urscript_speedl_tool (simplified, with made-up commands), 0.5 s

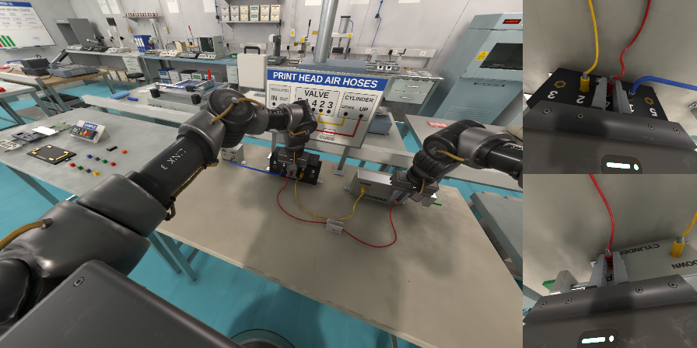R 499 488 424, 8 98 18, -93 0 37, 12. L 131 489 569, 7 98 18, -93 0 37, 12. Base. Camera 546, 0 66 75, 100 0 0

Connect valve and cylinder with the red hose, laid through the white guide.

right: speedl(in_tool([-0.010, 0.002, -0.012, 0.00, -0.01, 0.00]), a=5)
right: rq_move(255)
left: speedl(in_tool([-0.009, 0.002, -0.011, 0.01, 0.00, 0.00]), a=5)
left: rq_move(255)
set_base([-0.001, 0.000, 0.000])
